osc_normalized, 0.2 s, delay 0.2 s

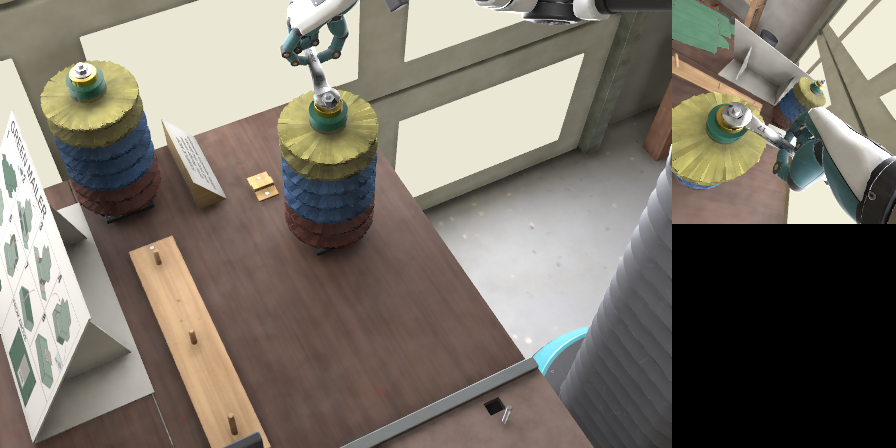R 527 -525 316, 8 1 -100, 98 -16 8, 3, tips 19 35 106, 18 62 108, 7 45 63, -10 43 56, -22 42 51. Base. Camera 932 380 1242, -26 -53 -81, -90 44 0

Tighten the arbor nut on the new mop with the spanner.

[-0.020, 0.008, -0.003, 0.002, 0.001, -0.053, 1.00, 0.000, 0.000, 0.000, 0.000, 0.000, 0.000, 0.000, 0.000, 0.000, 0.000, 0.000, 0.000, 0.000, 0.000, 0.000, 0.000, 0.000, 0.000]
